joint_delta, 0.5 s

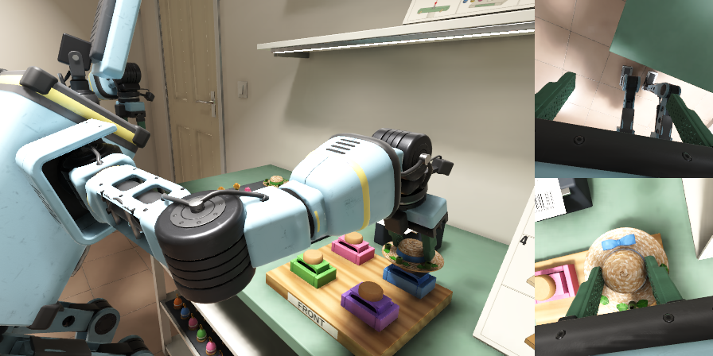R joints 143 97 -94 86 88 -78 -2, 456 -690 108, 42 -8 -90, -17 -99 0, 50. L joints 145 53 -74 129 -60 106 -98, 366 215 205, 0 0 -100, 0 -100 0, 110. Torso joints 257. Base. Camera -104 -849 407, 69 65 -31, 68 -73 0

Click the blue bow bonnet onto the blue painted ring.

R528503468506492506502490 L497500501501498500500500 B500500500
